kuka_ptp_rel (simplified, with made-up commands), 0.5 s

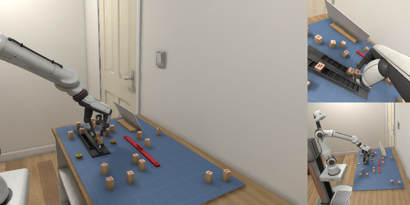R joints -29 -13 132 -37 36 35, 478 198 72, -3 -1 -100, 100 9 -3, 5, tips 21 47 176, 22 83 178, 10 64 89, -15 61 80, -31 60 73. Torso joints 359. Base. Camera 286 -806 489, 41 87 -26, 91 -42 3

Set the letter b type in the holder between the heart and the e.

PTP_REL {A1 0.12, A2 1.04, A3 1.24, A4 -1.27, A5 -2.38, A6 2.75}
GRIP(0.0)
